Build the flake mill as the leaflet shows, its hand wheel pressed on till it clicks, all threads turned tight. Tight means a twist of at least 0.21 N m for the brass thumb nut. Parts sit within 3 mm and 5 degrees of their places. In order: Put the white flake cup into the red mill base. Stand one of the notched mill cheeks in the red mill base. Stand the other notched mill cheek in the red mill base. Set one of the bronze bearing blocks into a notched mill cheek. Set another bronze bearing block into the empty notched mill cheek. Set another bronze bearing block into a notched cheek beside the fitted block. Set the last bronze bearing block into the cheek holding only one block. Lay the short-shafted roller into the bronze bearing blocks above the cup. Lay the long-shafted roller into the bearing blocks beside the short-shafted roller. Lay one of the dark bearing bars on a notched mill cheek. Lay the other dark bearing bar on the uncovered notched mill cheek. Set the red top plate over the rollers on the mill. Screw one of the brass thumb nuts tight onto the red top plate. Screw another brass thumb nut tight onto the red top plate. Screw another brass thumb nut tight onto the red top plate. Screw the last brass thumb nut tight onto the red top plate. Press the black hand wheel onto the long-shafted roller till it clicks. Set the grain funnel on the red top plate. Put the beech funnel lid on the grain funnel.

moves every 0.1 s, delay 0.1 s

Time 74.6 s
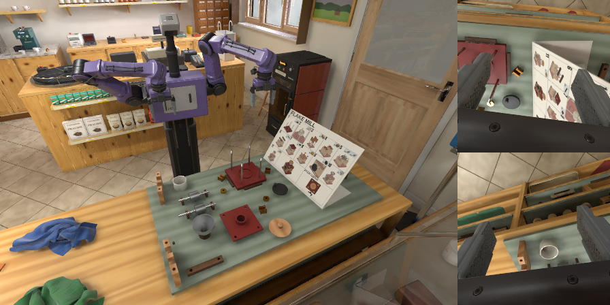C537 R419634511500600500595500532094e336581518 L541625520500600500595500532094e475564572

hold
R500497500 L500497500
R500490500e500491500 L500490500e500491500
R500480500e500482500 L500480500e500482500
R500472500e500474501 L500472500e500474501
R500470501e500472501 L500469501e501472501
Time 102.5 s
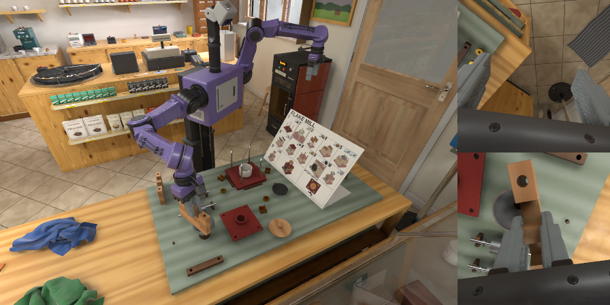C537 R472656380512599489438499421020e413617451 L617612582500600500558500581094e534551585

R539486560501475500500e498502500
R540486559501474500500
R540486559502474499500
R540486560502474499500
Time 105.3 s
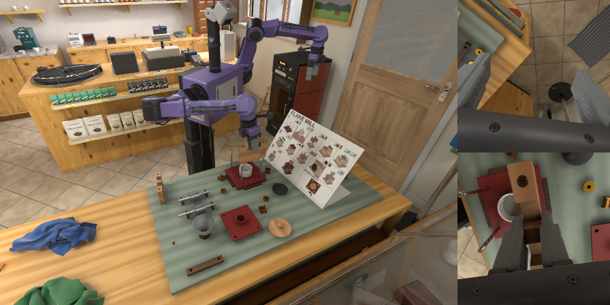C537 R526647458519598509541500409020e432594447 L617612582500600500558500581094e534551585

hold
R499501500
R499503500500499500500
R499507501
R499510501
R500514501
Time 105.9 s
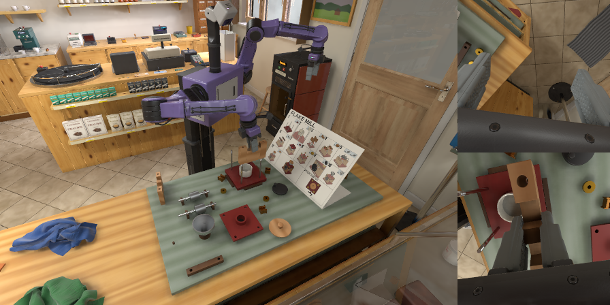C537 R526648458519598509541500409020e432595447 L617612582500600500558500581094e534551585

R500516500
R500513500
hold
hold
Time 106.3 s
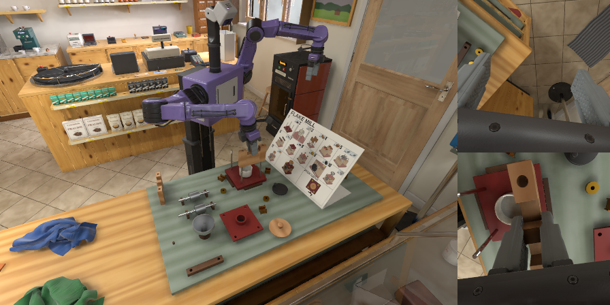C537 R526653458519598509542500409020e432596446 L617612582500600500558500581094e534551585

hold
hold
R500510500
R500520500
R500533500
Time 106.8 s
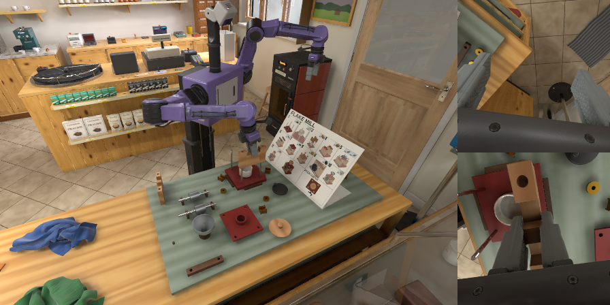C537 R526654458519598509541500409020e432596446 L617612582500600500558500581094e534551585

R500540500
R499545500
R499546500
R500541500
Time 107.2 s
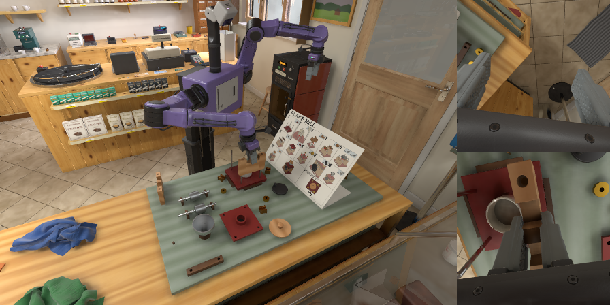C537 R526666458519598509542500409020e433599445 L617612582500600500558500581094e534551585

R500534500
R500522500
R500512501
hold
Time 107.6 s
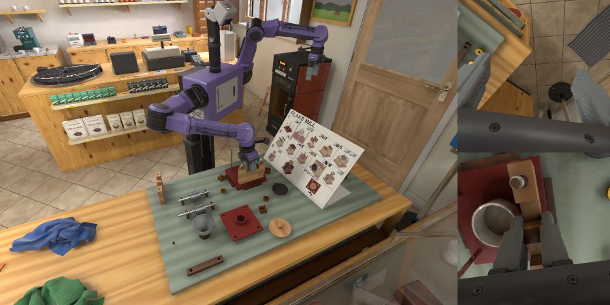C537 R526679458519598509541500409020e435602444 L617612582500600500558500581094e534551585

R500501501499500500510
hold
hold
hold
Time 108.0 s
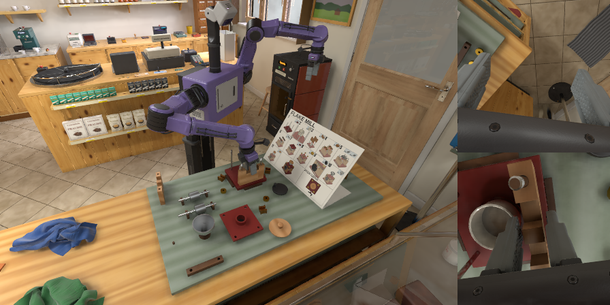C537 R526680458519598508541499409030e435602444 L617612582500600500558500581094e534551585

R499498500
R499489500
R500478499501502500500
R503469494501508502500
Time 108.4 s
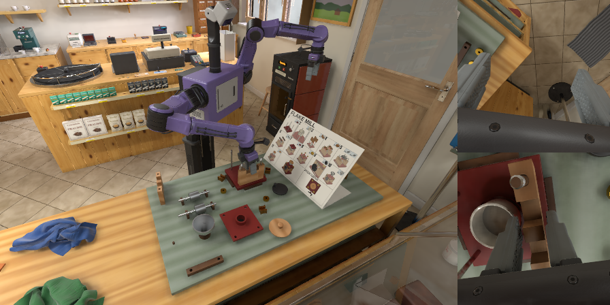C537 R526678458519598508541499409030e435602444 L617612582500600500558500581094e534551585

R505466488502517505500
R507469484502526508500
R508475483502533509506
R508480482501536510500
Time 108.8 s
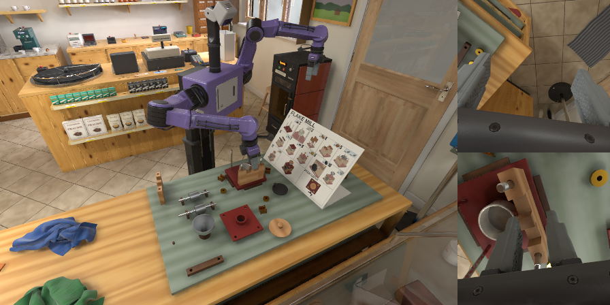C537 R527668454515599507523503403030e436598445 L617612582500600500558500581094e534551585

R507482482500537510500
R507482482499537509500
R507482482498536509500
R507484484498532507500
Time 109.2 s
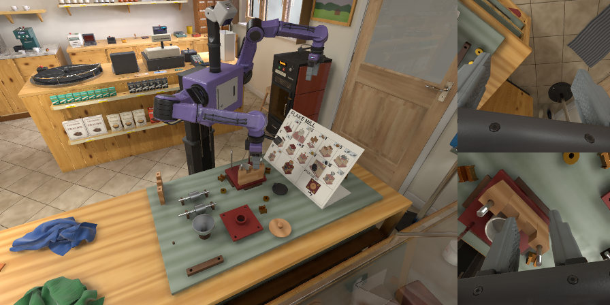C537 R529662448506600503480504402036e443593445 L617612582500600500558500581094e534551585

R506486486498526506500
R504491491499516503500
hold
hold
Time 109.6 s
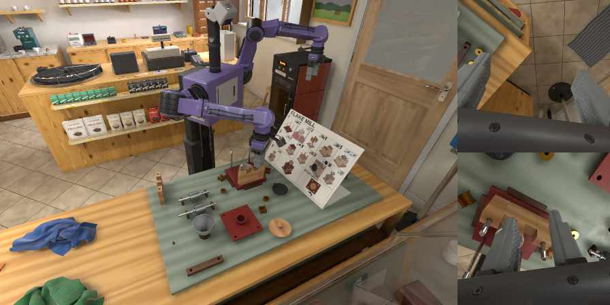C537 R531658444500600500454500411036e448589446 L618612582500600500558500581094e534551585

hold
hold
hold
B500500497
B500500490
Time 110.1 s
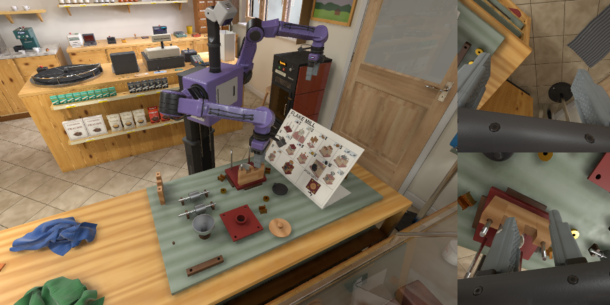C537 R531657444500600500453500412036e448589447 L617612582500600500558500581094e534551585

B500500478
R498500499 B500500465
L499499498 B500500452
B499500443
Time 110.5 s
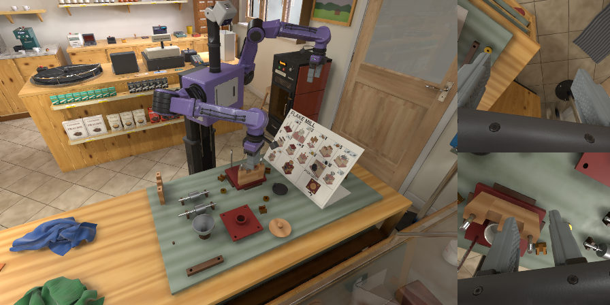C537 R522657440500600500447500415036e442589448 L618612572500600500564500577094e534551581

R498500499 L499499498 B499500435
L499500499 B499500428
R499499501500501500500 B500500421
R499500500 B500500418
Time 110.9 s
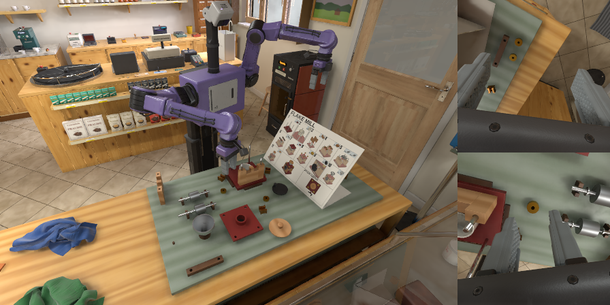C537 R495657432500600500432500427036e419589455 L615612543500600500577500564094e535551570

B499500417
B499500418
B499500420
L500499501 B499500423
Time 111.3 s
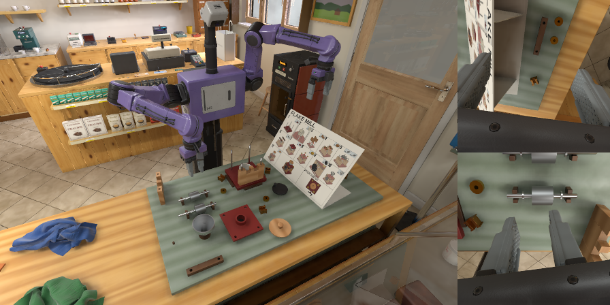C537 R461657430500600500416500445036e393589471 L603612510500600500590500544094e532551555

B499500430
B499500437
B499499446
L501500501 B499499457
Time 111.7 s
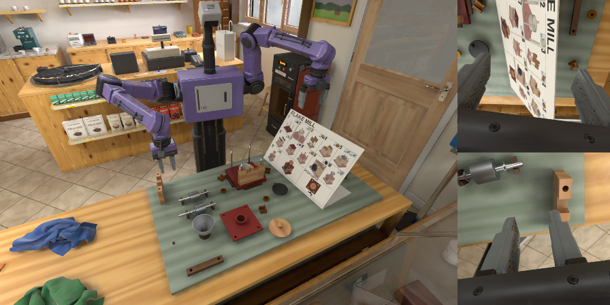C537 R433657435500600500407500463036e373589489 L588612486500600500597500525094e527551543

R502499501 L501500502 B499499468
R502499500 L502500502 B499499480
hold
R502500499
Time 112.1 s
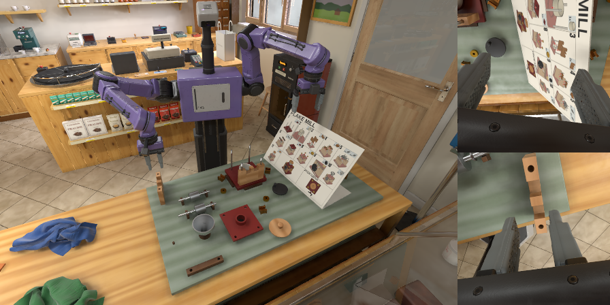C537 R422657439500600500404500470036e365589499 L580612477500600500599500517094e523551538

R502500500500499500500 L502501501
hold
L500500501
hold
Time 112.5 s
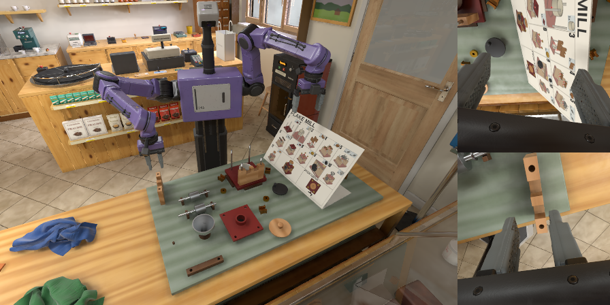C537 R423657439500600500405500470036e365589499 L581612477500600500598500517094e524551538

hold
hold
R500502500 B500500500
R499511500
R498522501
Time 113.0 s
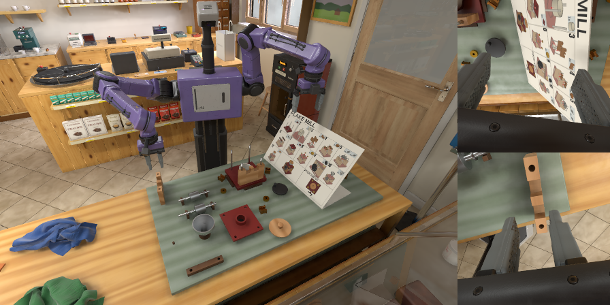C537 R423657439500600500405500469036e365589499 L581612477500600500598500517094e523551538

R497535501500501500500
R496544501
R497549501500502500500
R498549501
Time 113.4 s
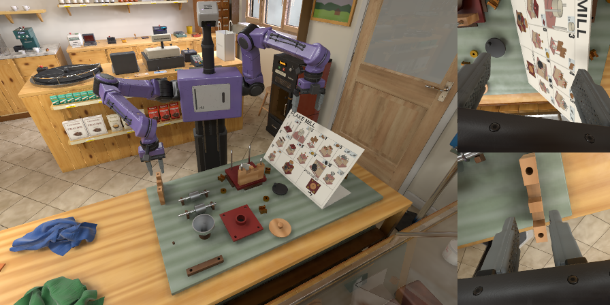C537 R422667439500600500405500470036e365592498 L581612477500600500598500517094e523551538

R499543501
R500535501
R500523501
R500513501
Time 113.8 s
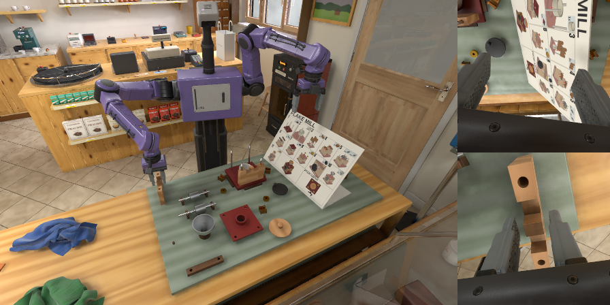C537 R421682439500600500404500471036e366597495 L581612477500600500598500517094e523551538

hold
R500501500500500500464
hold
hold
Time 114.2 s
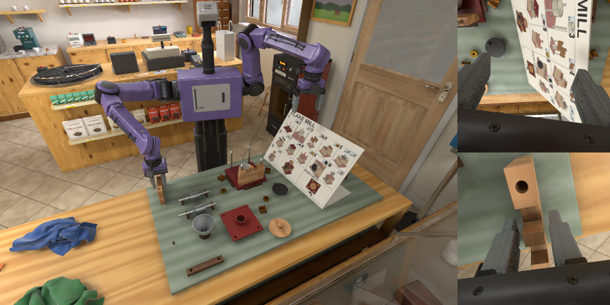C537 R421685440500600500404500471027e366598494 L581612477500600500598500517094e523551538

hold
R500498500
R502487501500498500500
R506475503500495500500
R520464509500488500500
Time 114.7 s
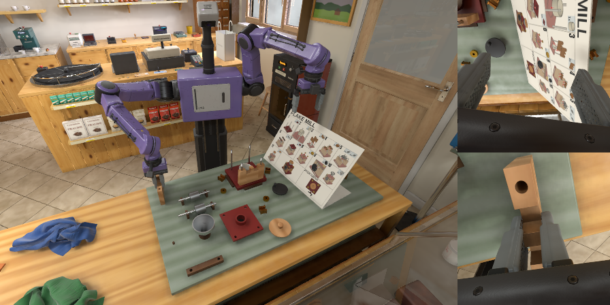C537 R421684440500600500404500471020e366598494 L581612477500600500598500517094e523551538

R534460517500482500500
R547461522500477500500
R554465526500474500500
R557470527500472500500
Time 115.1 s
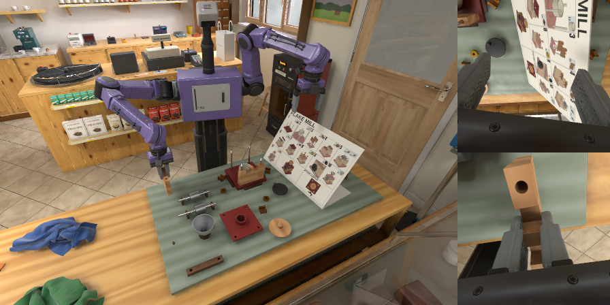C537 R430672444500600500411500455020e368592495 L581612477500600500598500517094e523551538

R557472527500471500500
R557472527500470500500
R557472527500469500500
R558472528500468500500
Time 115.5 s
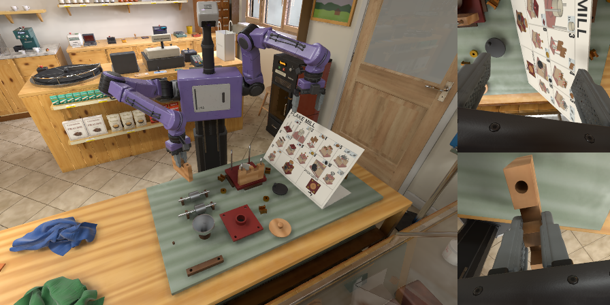C537 R449663452500600500430500429020e378586491 L581612477500600500598500517094e523551538

R559472528500467500500
R558472528501467499500
R558473527501467499500
R557473527501468499500
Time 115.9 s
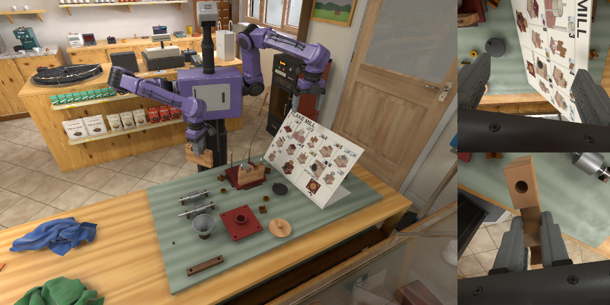C537 R468653461499600500460499408020e391580488 L581612477500600500598500517094e523551538

R558473527500468500500
R558473528500469500500
R559475528500470499500
R560478529500472499500
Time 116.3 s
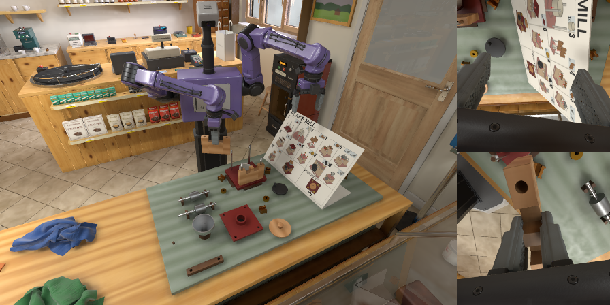C537 R487645469499600500496500400020e406576486 L581612477500600500598500517094e523551538

R559485528500473499500
R554500526500475500500
R546516522500478500500
R531525514500484499500
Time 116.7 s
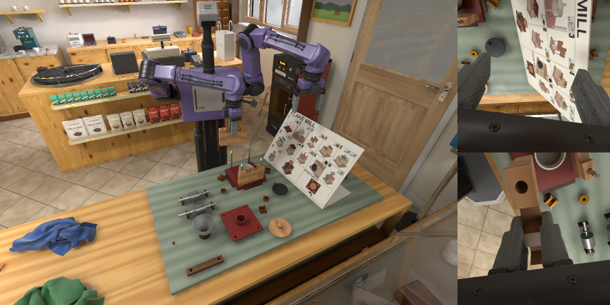C537 R506639478499600500527500404020e424574488 L581612477500600500598500517094e523551538

R516526507500491499500
R504518501
R499510500
hold
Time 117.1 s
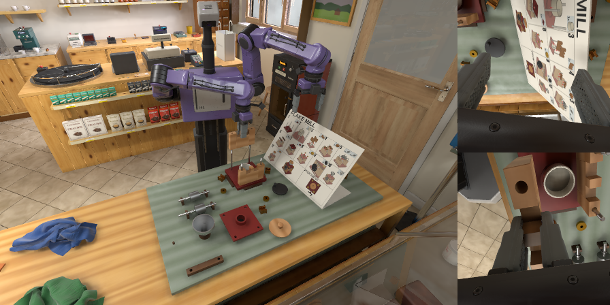C537 R514647482500600500541500409020e431579487 L581612477500600500598500517094e523551538

hold
hold
hold
R499501500
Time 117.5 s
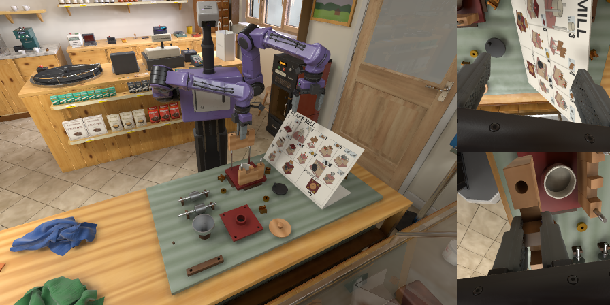C537 R514648482500600500541500409020e431579486 L581612477500600500598500517094e523551538

R498503501
R498507502
R499510501
R500514501
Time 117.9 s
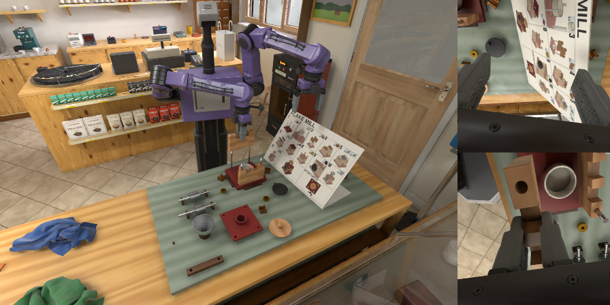C537 R514649482500600500541500409020e431579486 L581612477500600500598500517094e523551538

R500517500
R500513500
hold
hold
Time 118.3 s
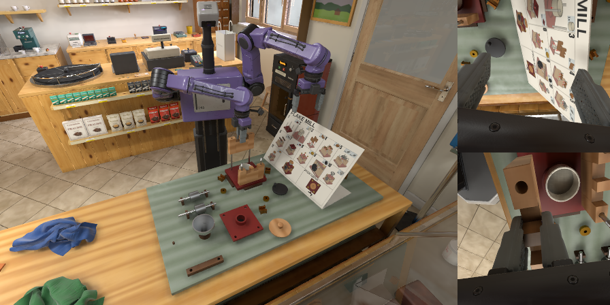C537 R514653482500600500541500409020e431581485 L581612477500600500598500517094e523551538

hold
hold
R501503499
R501502499
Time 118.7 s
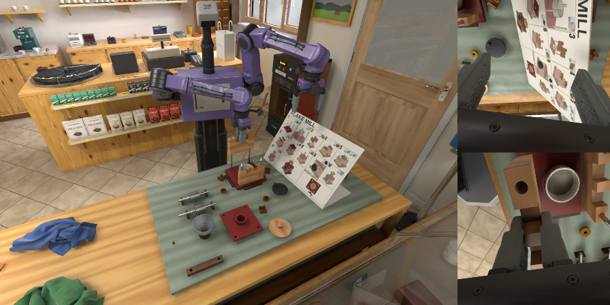C537 R514653482501600500541500409020e431582485 L581612477500600500598500517094e523551538

R502501499
R502501501
hold
R501502502
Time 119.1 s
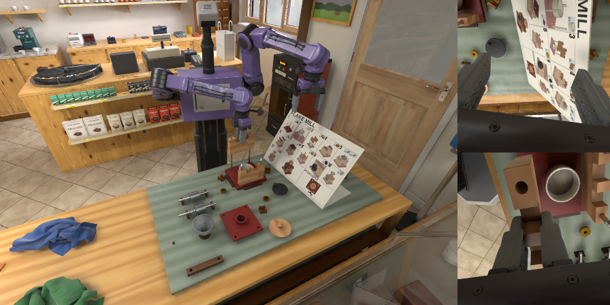C537 R514653482500600501541500409020e432582485 L581612477500600500598500517094e523551538

R500502502
R499502502500500500500
R498502500
R499502499
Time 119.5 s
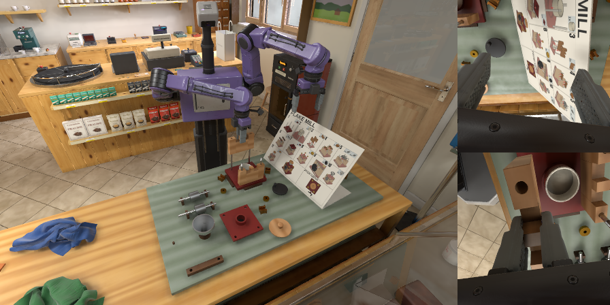C537 R514653482501600500541499409020e431581485 L581612477500600500598500517094e523551538

R500502498
R501502498
R501503500
hold
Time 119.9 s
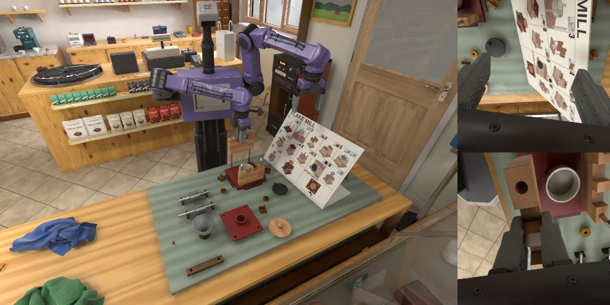C537 R514653482501600501541501409020e431582484 L581612477500600500598500517094e523551538

R501504501
hold
hold
R501503499
R502501498
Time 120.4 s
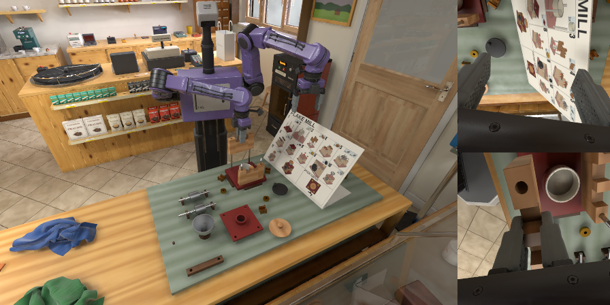C537 R514653482501600500541500409020e431582485 L581612477500600500598500517094e523551538

R502501499
R503501501
R502502502
R501502503
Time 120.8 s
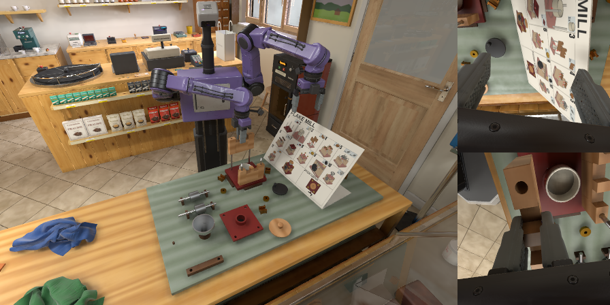C537 R514653482500600501541501409020e432582485 L581612477500600500598500517094e523551538

R499502503
R498502502
R498502500
R498502498
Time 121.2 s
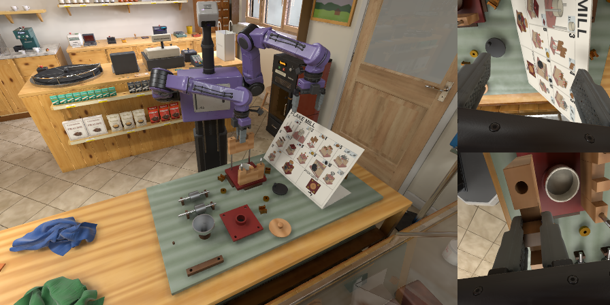C537 R513654483501600500541500409020e431581485 L581612477500600500598500517094e523551538

R501500497
R502500498
R502500500
R501501501
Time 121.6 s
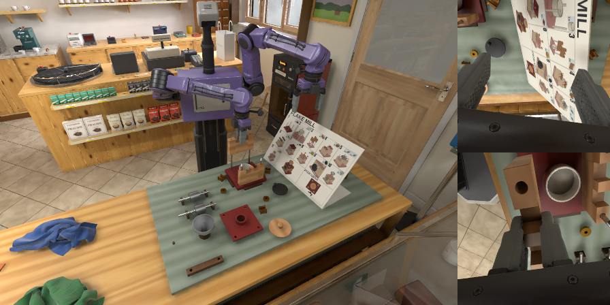C537 R513654482500600501541501409020e431582485 L581612477500600500598500517094e523551538

hold
hold
hold
hold
R500509500
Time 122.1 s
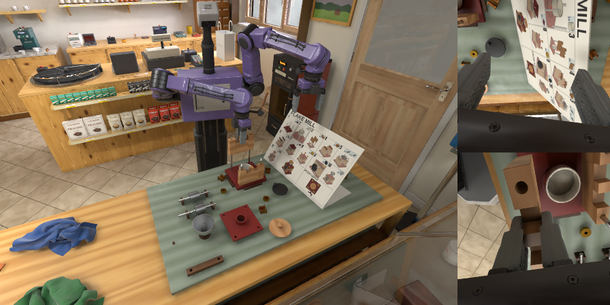C537 R514654482500600500541500409020e432582485 L581612477500600500598500517094e523551538

R500520500
R500533500
R500541500e507516494
R500546500
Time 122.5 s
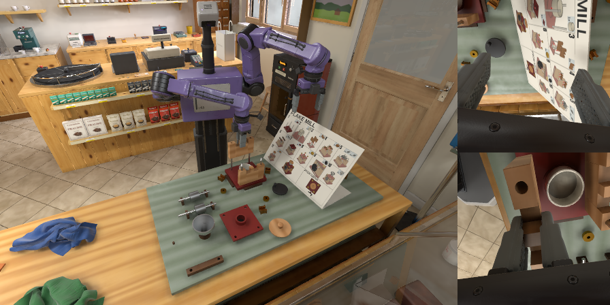C537 R514661482500600500541500409020e432584483 L581612477500600500598500517094e523551538

R500546500
R500541500
R500534500
R500523500
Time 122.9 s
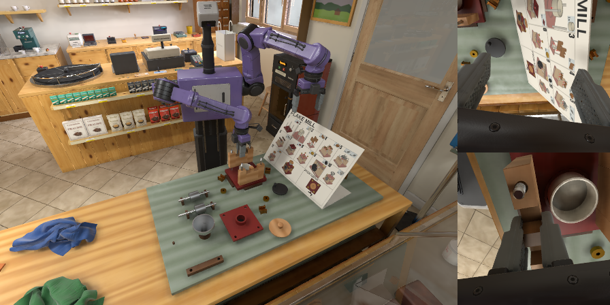C537 R514676482500600500541500409020e435591481 L581612477500600500598500517094e523551538

R500513500 L498501500500501500460
L490506498501508500460
R500501500500500500510 L479512497502517500460
L466519494504528500488e497497510
